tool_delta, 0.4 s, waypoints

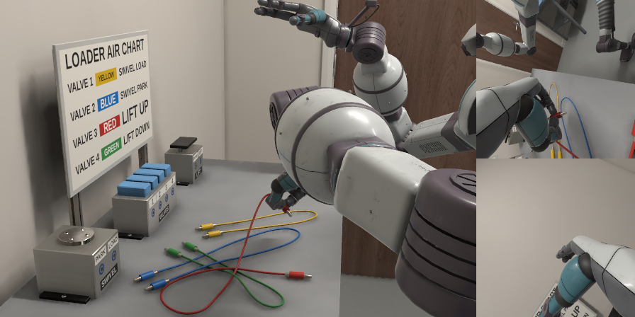R 101 38 1355, -83 -13 -54, -51 -23 83, 119, tips 21 -14 152, 30 130 154, 6 130 155. L 82 401 972, -46 87 20, -60 -13 -79, 0, tips 24 -45 132, 27 -70 135, 9 -56 79. Camera 488, 0 30 96, 100 0 0

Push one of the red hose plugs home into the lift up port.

R500500500 L457455522505482548501t503481490i504519489m500500500
